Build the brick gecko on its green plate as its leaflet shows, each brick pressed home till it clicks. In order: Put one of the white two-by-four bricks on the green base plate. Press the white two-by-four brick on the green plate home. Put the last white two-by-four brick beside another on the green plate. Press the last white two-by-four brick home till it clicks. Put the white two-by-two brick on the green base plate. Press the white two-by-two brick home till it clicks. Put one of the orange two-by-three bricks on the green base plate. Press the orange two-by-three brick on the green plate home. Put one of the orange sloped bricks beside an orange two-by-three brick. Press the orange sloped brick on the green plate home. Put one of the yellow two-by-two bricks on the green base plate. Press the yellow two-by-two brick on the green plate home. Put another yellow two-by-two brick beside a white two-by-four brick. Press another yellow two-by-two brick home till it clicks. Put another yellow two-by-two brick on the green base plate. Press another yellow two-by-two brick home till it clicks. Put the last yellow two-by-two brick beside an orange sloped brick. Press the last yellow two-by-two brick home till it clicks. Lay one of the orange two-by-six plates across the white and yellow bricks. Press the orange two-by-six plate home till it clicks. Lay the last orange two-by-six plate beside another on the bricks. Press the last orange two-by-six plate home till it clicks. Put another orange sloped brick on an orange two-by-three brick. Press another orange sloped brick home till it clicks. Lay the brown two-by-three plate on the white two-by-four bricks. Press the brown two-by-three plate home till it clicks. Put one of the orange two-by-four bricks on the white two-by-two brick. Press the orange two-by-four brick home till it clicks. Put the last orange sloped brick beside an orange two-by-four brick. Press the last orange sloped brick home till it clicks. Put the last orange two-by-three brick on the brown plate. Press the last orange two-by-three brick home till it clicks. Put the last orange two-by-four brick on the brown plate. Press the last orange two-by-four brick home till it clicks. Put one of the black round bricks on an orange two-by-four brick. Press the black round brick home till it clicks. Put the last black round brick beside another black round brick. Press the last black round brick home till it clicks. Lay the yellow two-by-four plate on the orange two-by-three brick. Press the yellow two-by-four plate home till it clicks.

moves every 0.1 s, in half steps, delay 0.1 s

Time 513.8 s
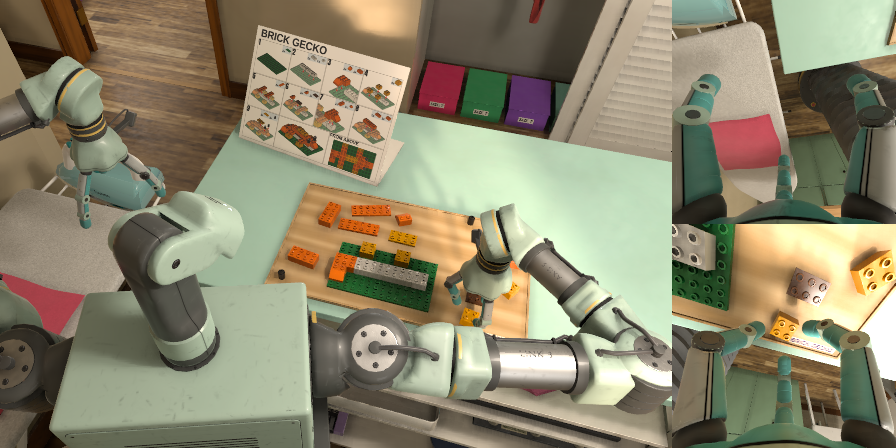C549 R575731391500600500590500456049t500467646i529516647m472517647e607671329 L400688425500600500600500508142t500582647i571459647m429459647e344641384

hold
hold
R499506496
R499516496
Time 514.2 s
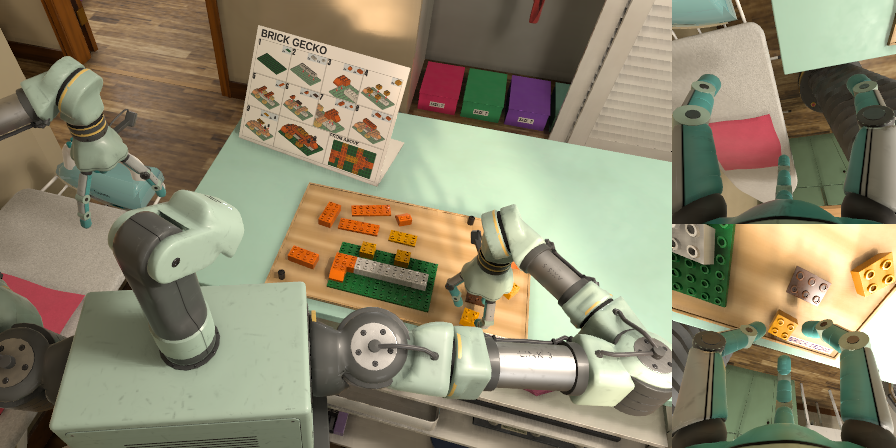C549 R575732391500600500591500458047t500468646i528516647m473516647e607671328 L400688425500600500600500508142t500582647i571459647m429459647e344641385

R499534496
R499544496t500503500i496498500m504498500
R499540496t500504500i495498500m504497500
R499526498502502499500t500504500m504497500
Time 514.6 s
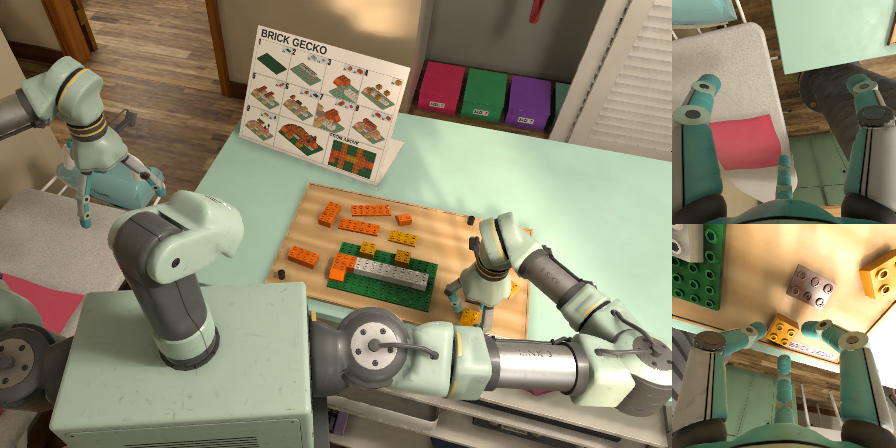C549 R576738391500600499591500458042t500470646i525514647m475515647e607671328 L400688425500600500600500508142t500582647i571459647m429459647e344641385

R499512498t500504500i495498500m504497500
Rt500504500i496497500m504498500
Rt500504500i496497500m502499500
Rt500502499i496498498m505498498
Rt500507497i489494495m511494495
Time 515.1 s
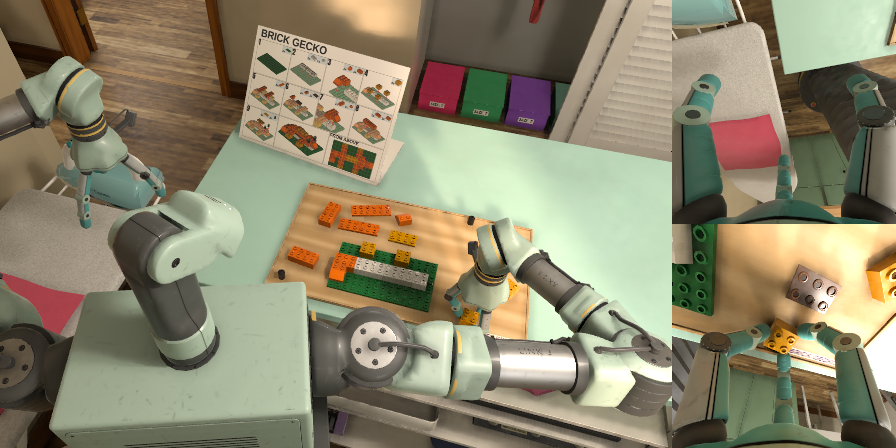C549 R576739391500600500591500458036t500474647i522512647m477513647e607671328 L400688425500600500600500508142t500582647i571459647m429459647e344641384

Rt500512495i482491491m518490491
Rt500513495i482491491m518490491
hold
R494486499500494500500t500509496i482492491
R485470503500484500500i482493492m518493492
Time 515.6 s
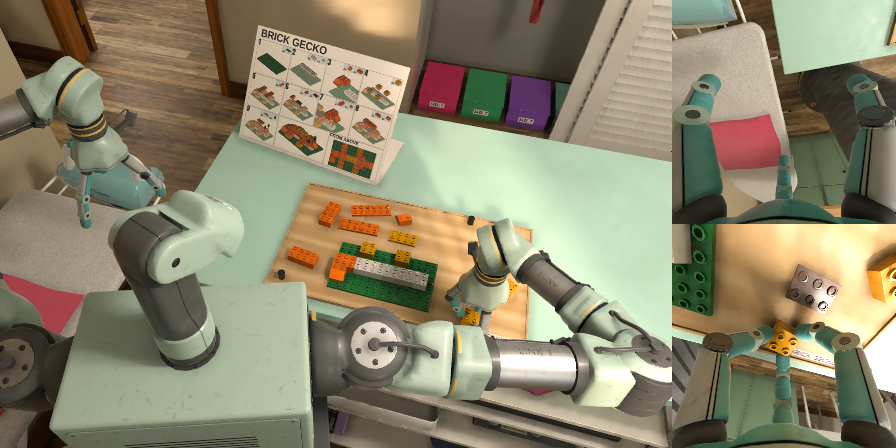C549 R576740391500600500591500458030t500478645i521511646m479510646e607671328 L400688425500600500600500508142t500582647i571459647m429459647e344641385

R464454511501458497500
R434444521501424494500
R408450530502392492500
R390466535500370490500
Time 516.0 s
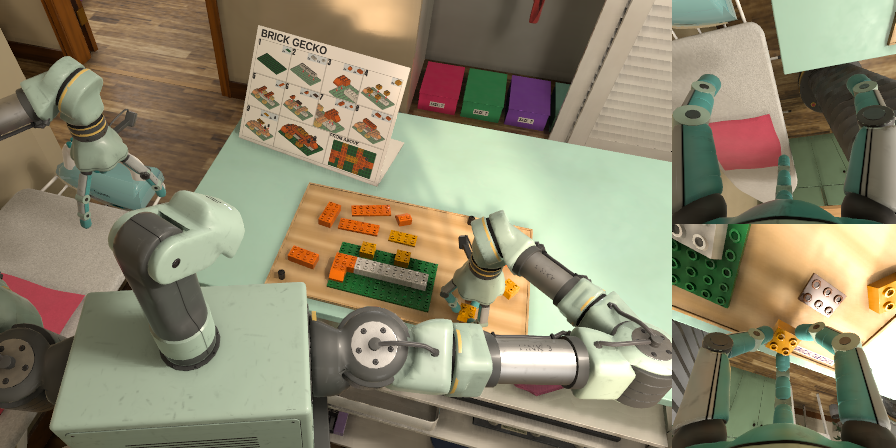C549 R570733393502600500598498481030t500478645i521511646m479510646e607667336 L400688425500600500600500508142t500582647i571459647m429459647e344641384

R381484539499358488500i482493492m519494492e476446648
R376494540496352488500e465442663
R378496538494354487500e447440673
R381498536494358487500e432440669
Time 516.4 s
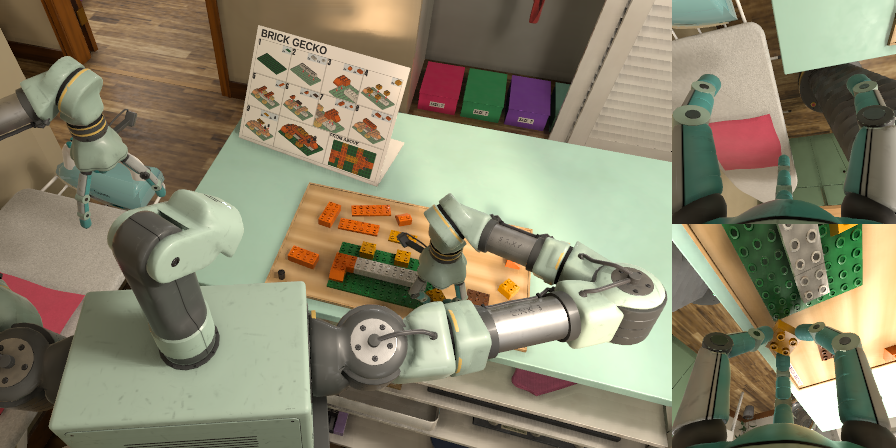C549 R552731399507600503584492554030t500478645i521511646m479511646e603659360 L400688425500600500600500508142t500582647i571459647m429459647e344641385

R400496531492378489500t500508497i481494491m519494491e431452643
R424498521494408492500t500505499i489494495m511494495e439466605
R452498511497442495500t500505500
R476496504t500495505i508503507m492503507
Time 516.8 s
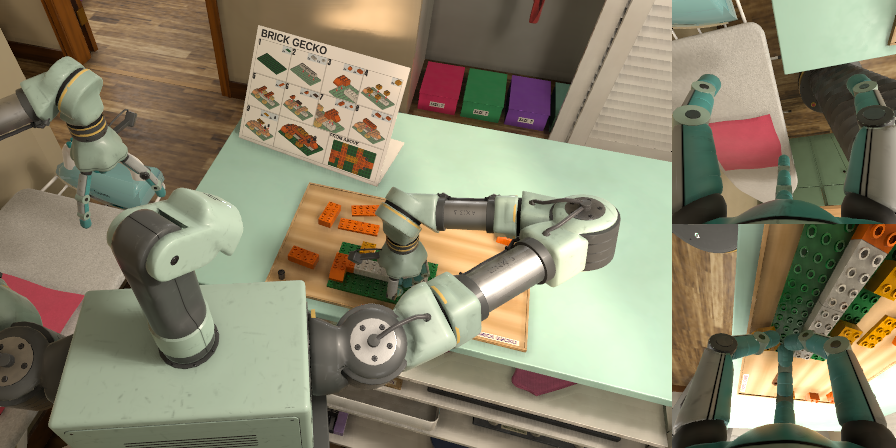C549 R538731404511599505539491591004t500486642i506505639m494505639e595653377 L400688425500600500600500508142t500582647i571459647m429459647e344641384

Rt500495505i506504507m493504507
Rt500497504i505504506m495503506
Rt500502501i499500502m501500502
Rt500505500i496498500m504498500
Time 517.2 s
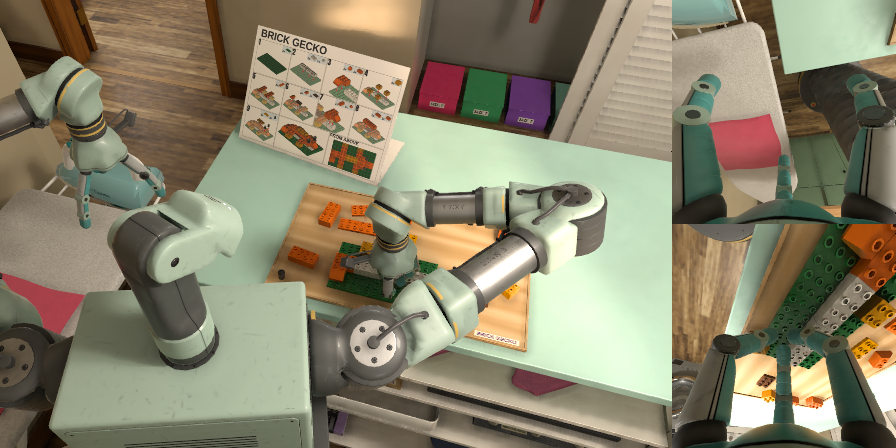C549 R535731405511599506527492596014t500483646i512507646m488507646e593652380 L400688425500600500600500508142t500582647i571459647m429459647e344641384

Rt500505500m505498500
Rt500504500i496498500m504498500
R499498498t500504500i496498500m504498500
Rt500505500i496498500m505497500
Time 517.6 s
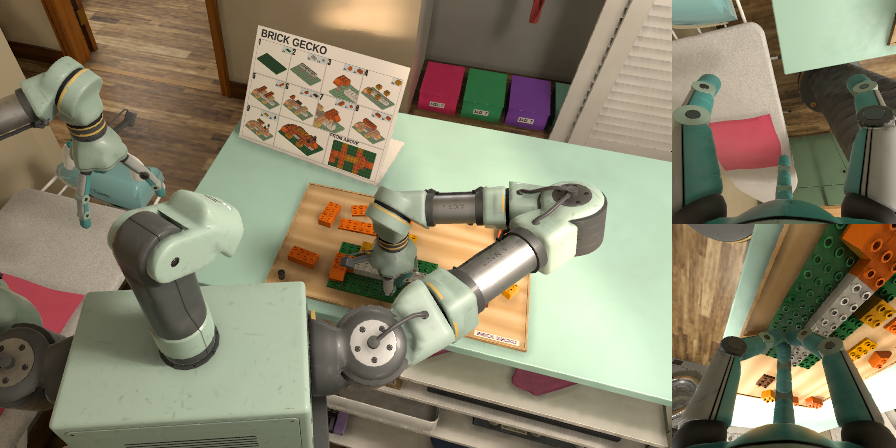C549 R535731405511599506527492596005t500489646i509505646m492505647e593652380 L400688425500600500600500508142t500582647i571459647m429459647e344641384

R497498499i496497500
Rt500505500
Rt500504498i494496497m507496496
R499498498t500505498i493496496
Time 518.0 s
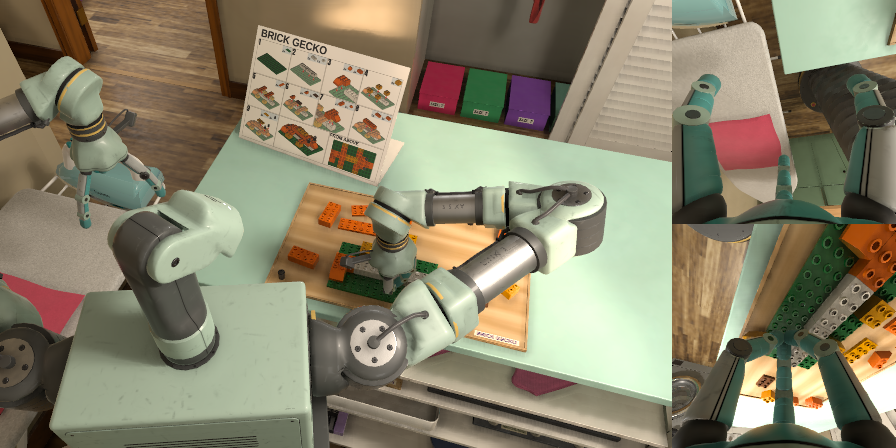C549 R535731405511599506527492596000t500492648i507504648m494504648e592652380 L400688425500600500600500508142t500582647i571459647m429459647e344641384

Rt500505497i492496496
Rm507496496
hold
Ri493496496
R501498497
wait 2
R501494497t500502498i496498497m504497497
R501488497499500503500t500492500i506504499m493503499
R501476497498500504500t500480500i518510499m482510499
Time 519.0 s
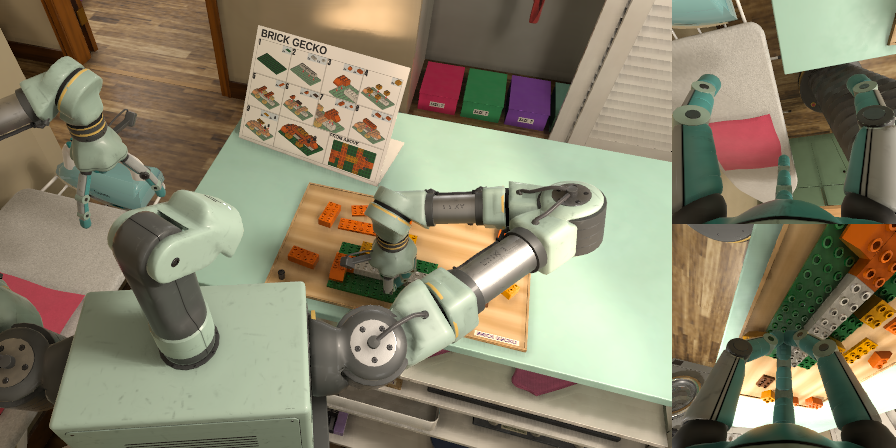C549 R535730405511599506527492596001t500491647i507504647m493503647e593652380 L400688425500600500600500508142t500582647i571459647m429459647e344641384

R499464498497500507500t500483500i521512500m479512500
R500454500496500508500t500483500i517510500
R499448498495500511500m491506500
R499446498495500511500i503502500
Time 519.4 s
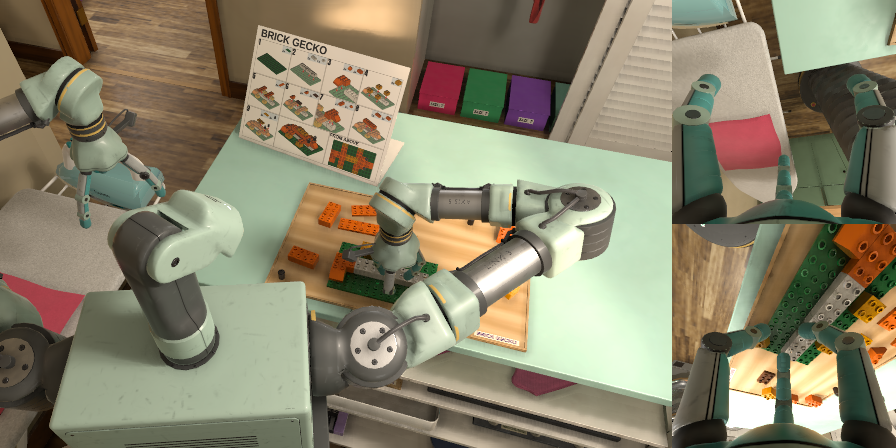C549 R535725405507600504528495596044t500470647i526515647m474515647e594650377 L400688425500600500600500508142t500582647i571459647m429459647e344641384

R501446497495500511500
R502450499494500509500
R501458497496500508500
R499470498
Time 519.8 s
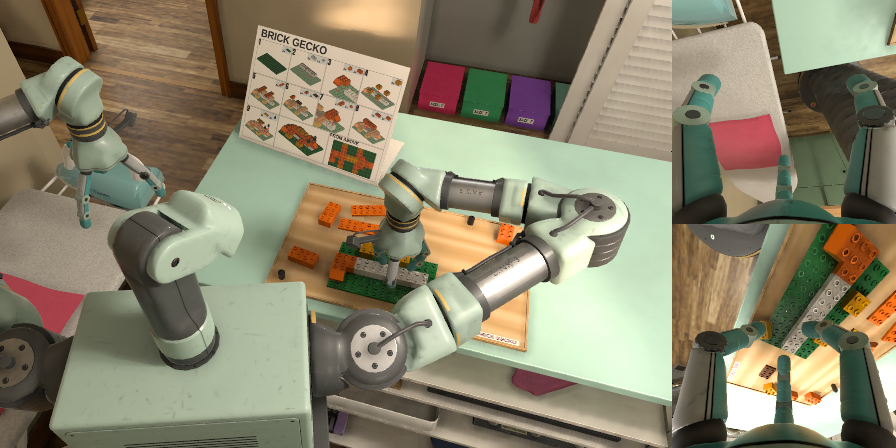C549 R535718405502600501528498596047t500468647i527516647m473516647e596649373 L400688425500600500600500508142t500582647i571459647m429459647e344641384

R499482498
hold
hold
hold
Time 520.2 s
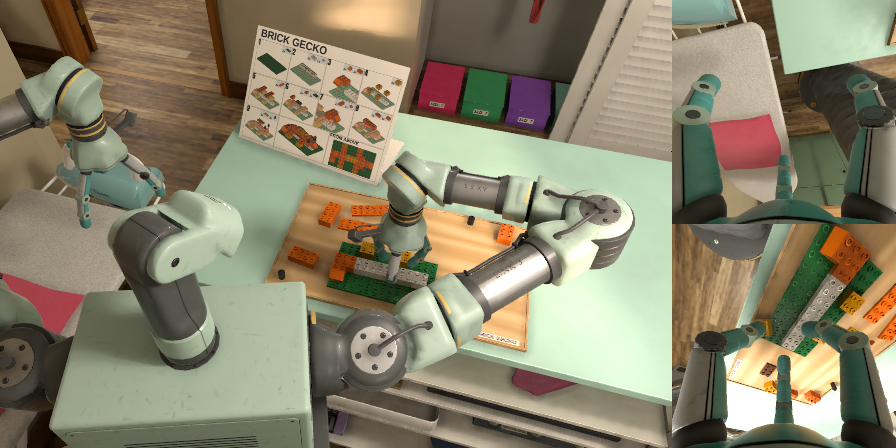C549 R535715405500600500528500596047t500468647i527516647m473516647e597648372 L400688425500600500600500508142t500582647i571459647m429459647e344641384

B499499500
B491496500
B478489500
B466483500
B462481500
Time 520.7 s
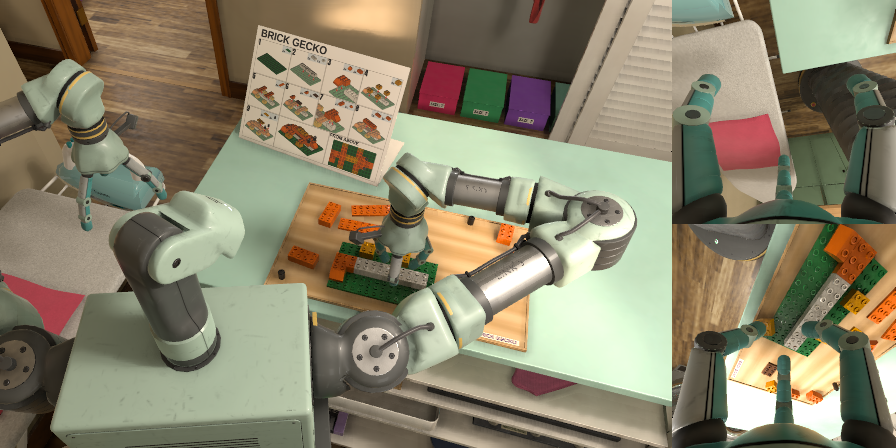C549 R536716403501600500528500596047t500468647i527516647m473516647e599648368 L401689423500600499600500508142t500582647i571459647m429459647e346641380

R509496489501500502500 B466483500
B479489500
R493502515
hold
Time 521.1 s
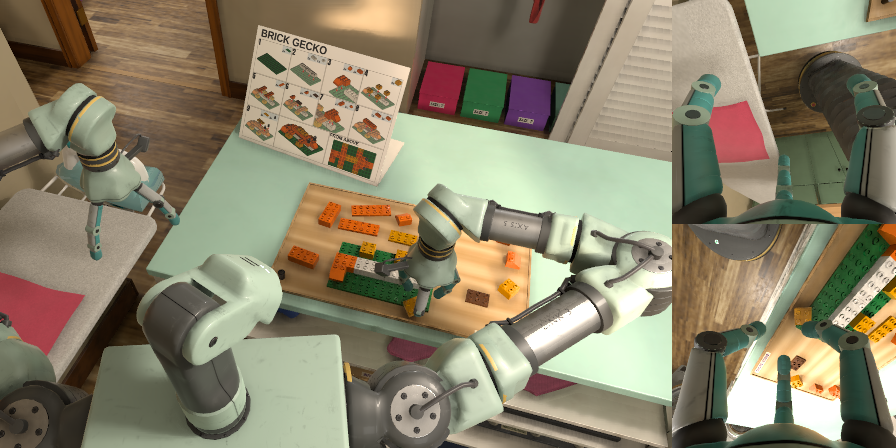C549 R547715386499600501528499596047t500468647i527515647m473516647e607648355 L412686405499600501600501508142t500582647i571459647m429459647e354641368

hold
hold
hold
hold
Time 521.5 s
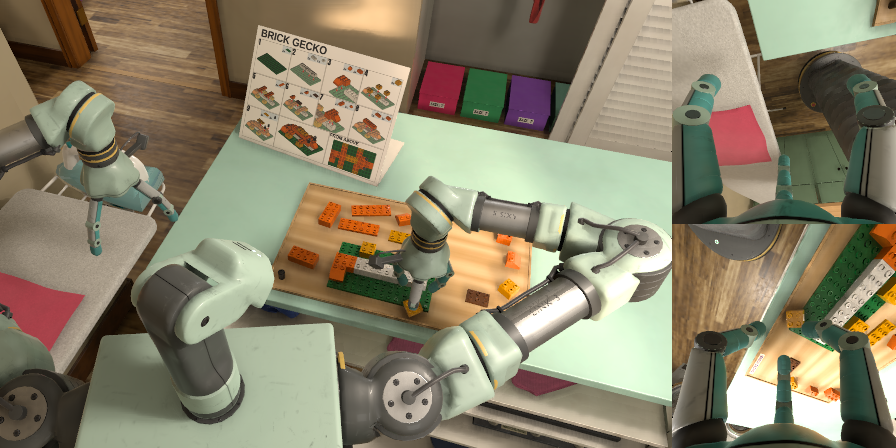C549 R544716391500600499528500596047t500468647i527515647m473516647e606648356 L408689411500600499600500508142t500582647i571459647m429459647e354641368

hold
hold
hold
hold
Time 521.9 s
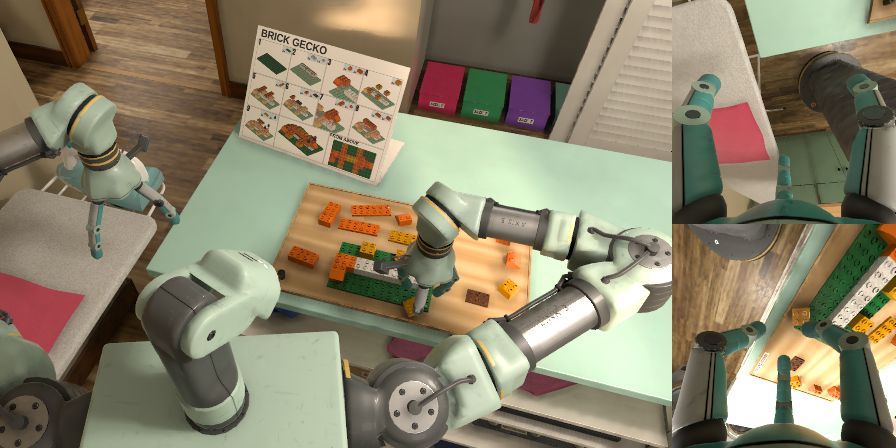C549 R546715388500600500528500596047t500468647i527515647m473516647e607648355 L410688408500600500600500508142t500582647i571459647m429459647e354641368

hold
hold
hold
hold
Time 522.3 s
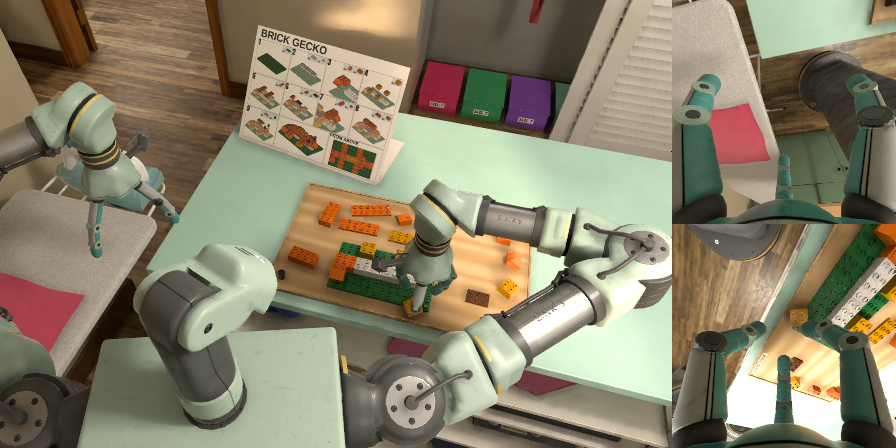C549 R545715389500600500528500596047t500468647i527515647m473516647e607648355 L410688409500600500600500508142t500582647i571459647m429459647e354641368

R498502501502508499500
R499508503504518499500
R499522506510542498500
R500534510518566497500
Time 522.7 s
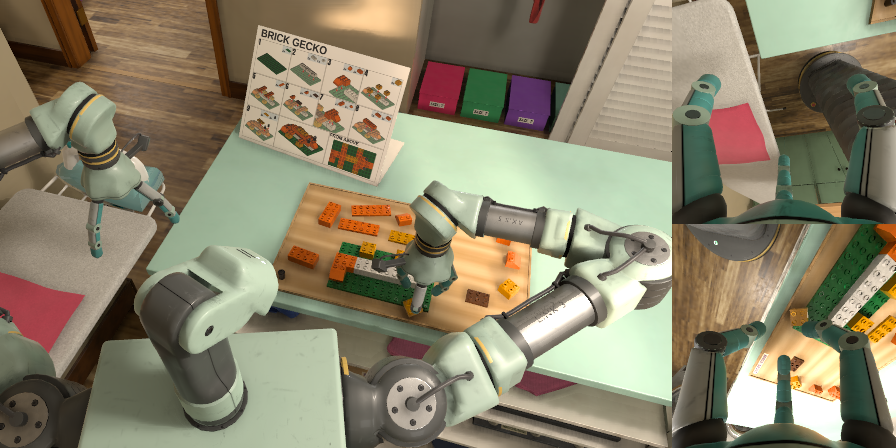C549 R545716389500600501533499594047t500468647i527515647m473516647e607649355 L410688409500600500600500508142t500582647i571459647m429459647e354641368

R500546514523586498500
R501552516528598502500
R500554517529600507500
R499550516530596508500
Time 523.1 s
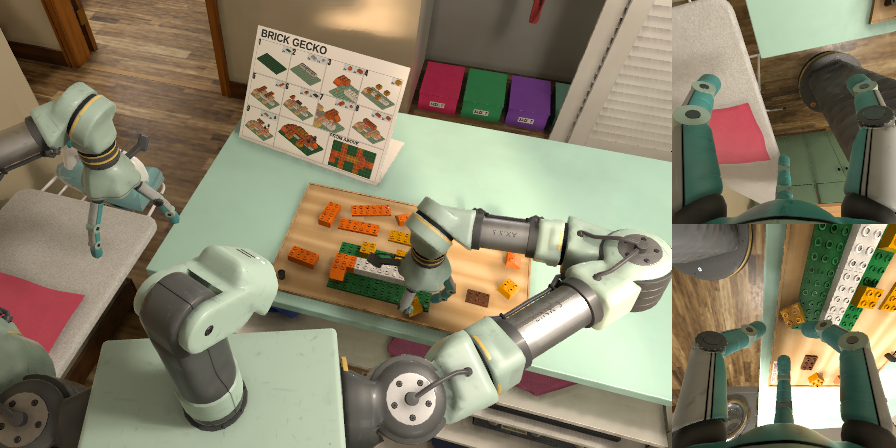C549 R546724392504599512570488570047t500468647i527515647m473516647e607654357 L410688409500600500600500508142t500582647i571459647m429459647e354641368

R498538511523576508500
R500526507516554506500
R499512503
R500504500506514501500
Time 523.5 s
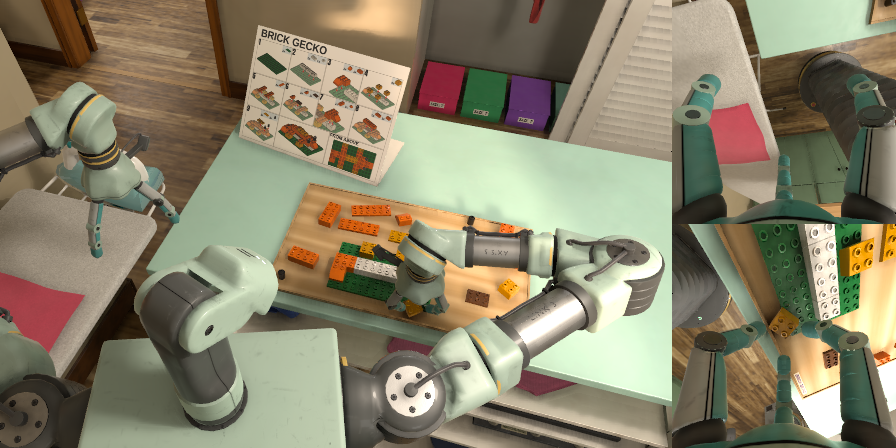C549 R546730394507597522592485536047t500468647i527515647m473516647e606658359 L410688409500600500600500508142t500582647i571459647m429459647e354641368

R499500498
hold
hold
hold
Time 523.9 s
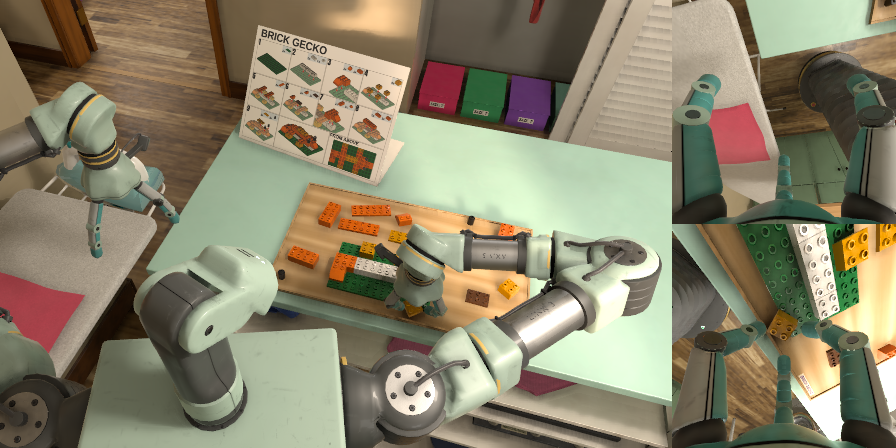C549 R546730394508597523593485532047t500468647i527515647m473516647e606658359 L410688409500600500600500508142t500582647i571459647m429459647e354641368

R500504500
R500512500502500499500
R502526503502500496500
R502538506504502495500e489508522
R502538506503502493500e488510525
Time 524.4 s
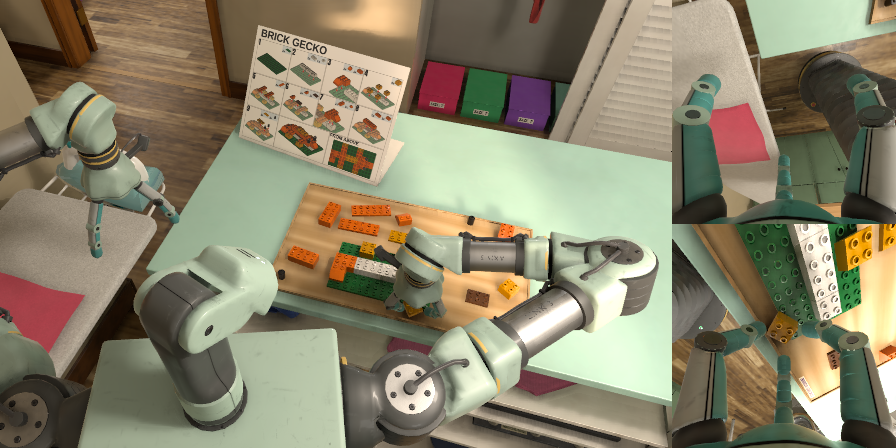C549 R546733395509597524593484532047t500468647i527515647m473516647e606659359 L410688409500600500600500508142t500582647i571459647m429459647e354641368

R501530504504500495500t500505500i496498500m504498500e488510521
R501518502t500506500i495498500m505497500e492506513
Rt500506500i495498500e495506506
Rt500506500i495497500m505497500
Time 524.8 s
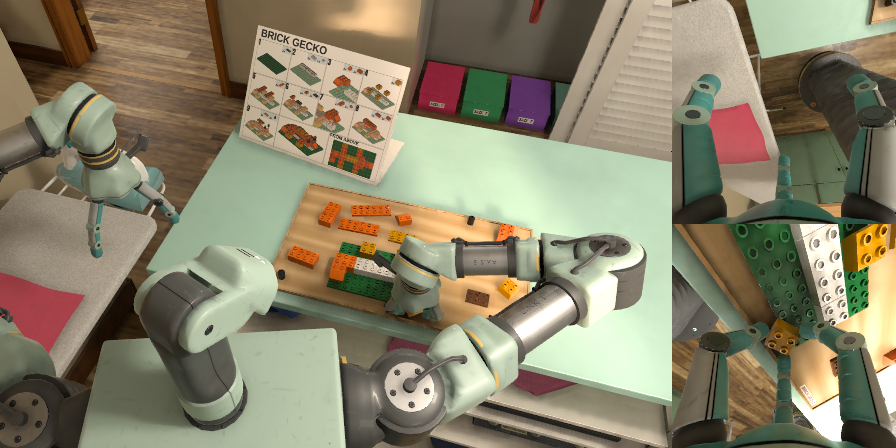C549 R546738396511596525593481532039t500473647i524514647m476514647e604660362 L410688409500600500600500508142t500582647i571459647m429459647e354641368

Rt500506500i495497500m505497500
Rt500503499i496498499m504498499
Rt500507496i490494495m510494495
Rt500512494i483490491m517491491
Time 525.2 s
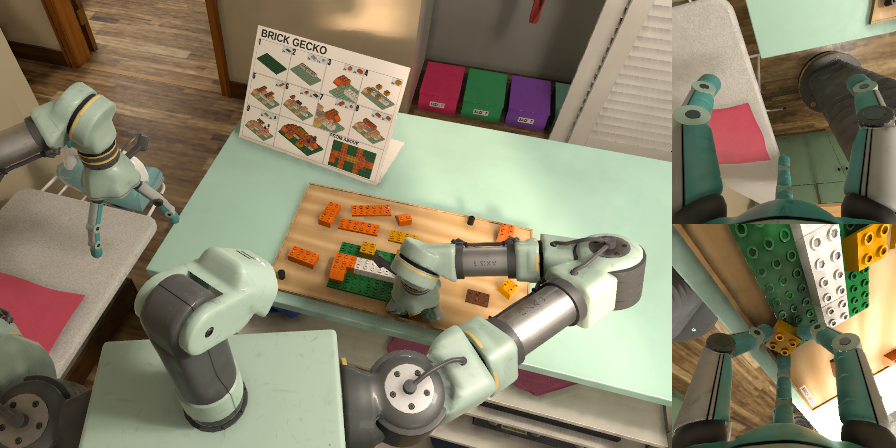C549 R546738396511596525593481532033t500476647i522513647m478512647e604661362 L410688409500600500600500508142t500582647i571459647m429459647e354641368

Rt500513494i481490490m518490490
Rm518493492
Ri482496492m519493491
Rt500507497
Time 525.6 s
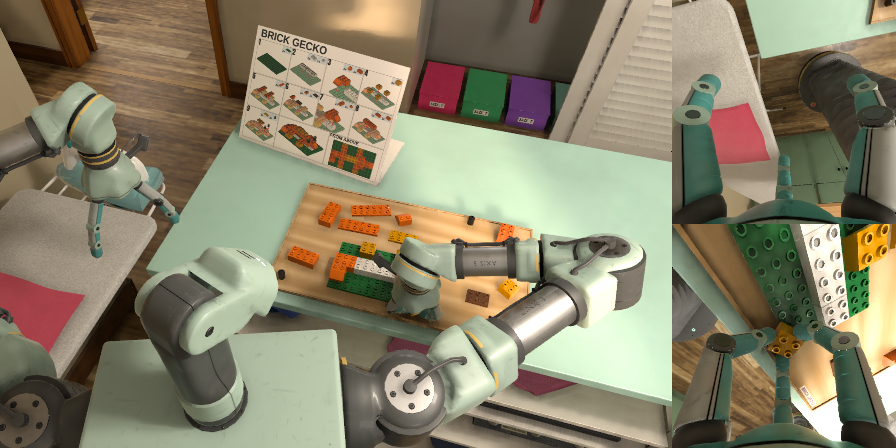C549 R546738396511596525593481532027t500481644i521509645m479510646e604661362 L410688409500600500600500508142t500582647i571459647m429459647e354641368

Ri481496492
Ri481496492
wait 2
R499488498i480497491m520495491
R499478498
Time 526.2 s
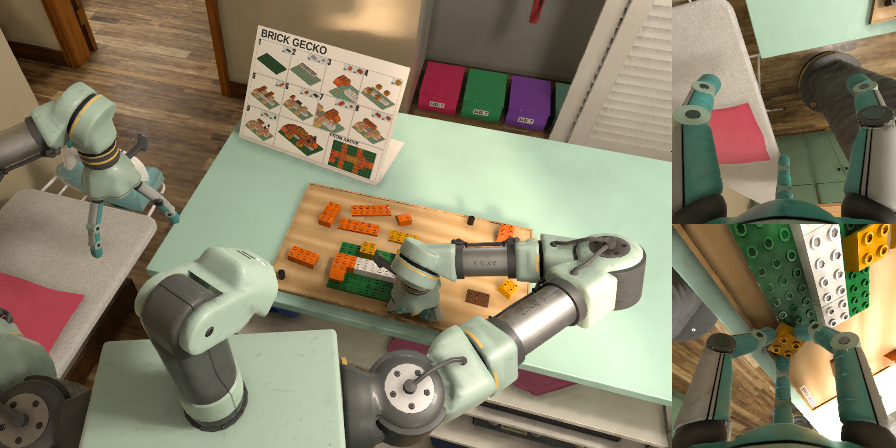C549 R546738396511596525593481532027t500481644i521509645m479510646e604661362 L410688409500600500600500508142t500582647i571459647m429459647e354641368

R499474498t500506498i480498492m519495492
R499474498499496498500i481498492
R493468505494480499500
R485464513489458498500t500505498i481497492
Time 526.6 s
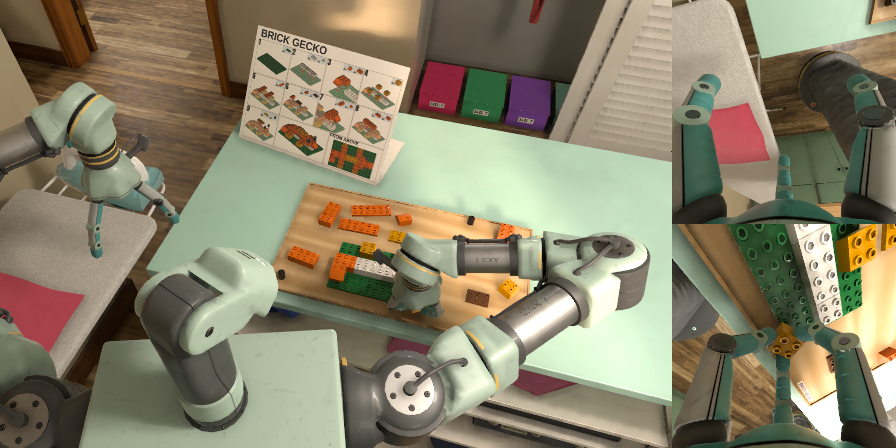C549 R546734396511596525592481534027t500482645i520511646m478511646e604659362 L410688409500600500600500508142t500582647i571459647m429459647e354641368

R474470525483424497500i480497492m520495491
R464480532479396498500
R460490537478380500500t500504498
R460494537482380503500i480497491m520496491e479474529
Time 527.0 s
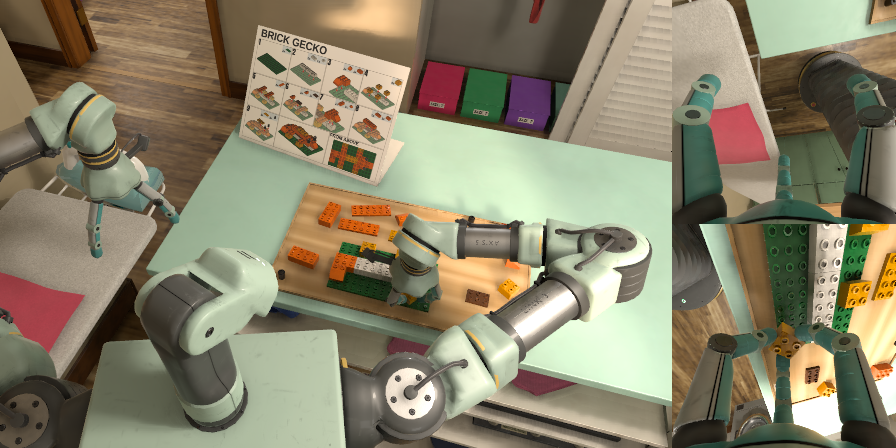C549 R542731400504598519572484568028t500482645i520511646m478511646e604656363 L410688409500600500600500508142t500582647i571459647m429459647e354641368

R469496529488406504500
R479496519493438505500t500503499m521496491
R489496508497466502500i480498492
hold
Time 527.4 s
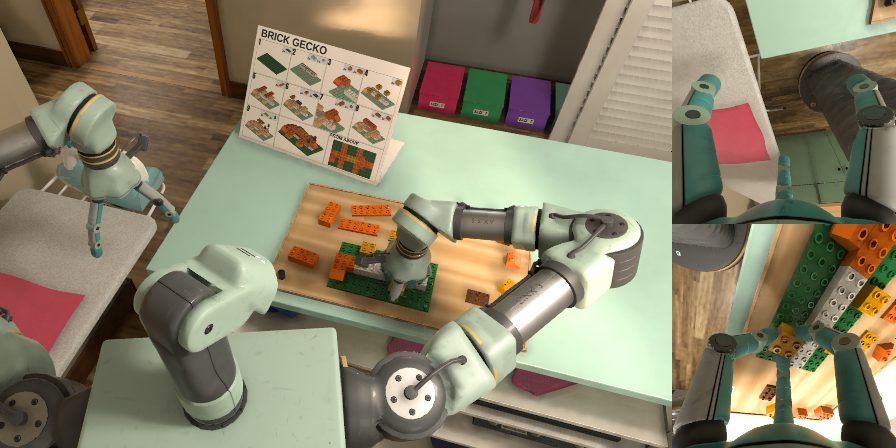C549 R537731404494599511530491595028t500482645i520511646m478511646e601652367 L410688409500600500600500508142t500582647i571459647m429459647e354641368

R497496499i480498491
hold
Rt500502499
hold
R501500497
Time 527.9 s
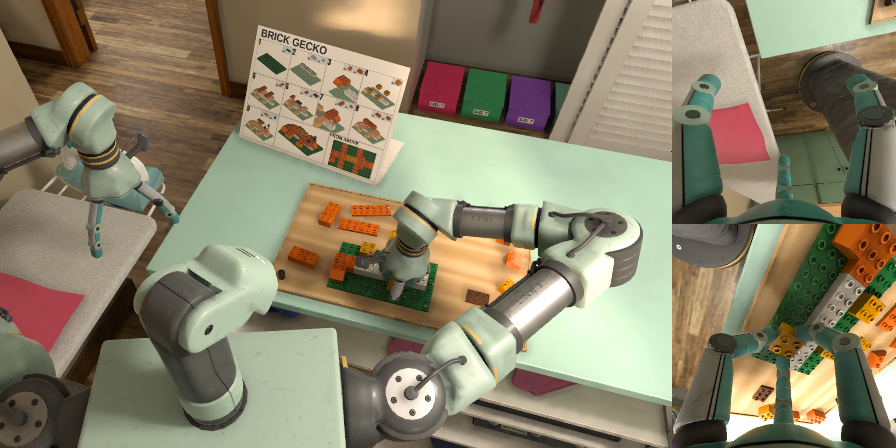C549 R537731405494599511528491596028t500482645i520511645m478511646e601652367 L410688409500600500600500508142t500582647i571459647m429459647e354641368

R498508494502498499500m522497490
R496520491505496497500
R495528489507494495500
R494532487507492495500
R496528491
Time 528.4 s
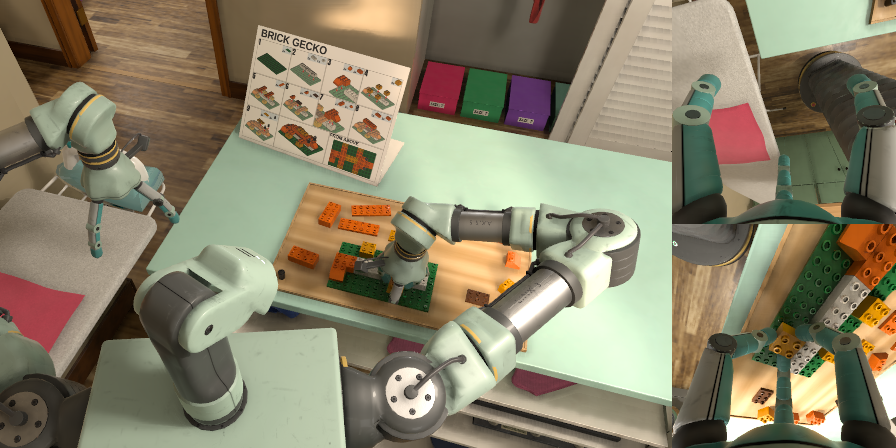C549 R537734404495599513525489596028t500482645i521511646m479512646e600654368 L410688409500600500600500508142t500582647i571459647m429459647e354641368

R497520492
R499512496502498499500t500501500
R499506498
R497502502
